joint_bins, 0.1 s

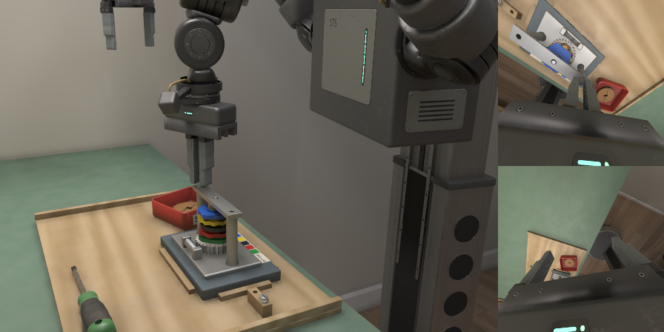R joints 144 19 -136 94 -64 48 -159, 529 -240 1169, 0 0 -100, -71 -70 0, 110. L joints 126 18 -127 120 -52 17 -136, 455 159 984, 1 -1 -100, 61 -80 1, 10. Torso joints 708. Camera 589 906 1239, -26 -92 -30, -96 27 0

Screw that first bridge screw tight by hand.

128 128 128 128 128 128 128 255 129 128 127 129 130 127 93 46 128
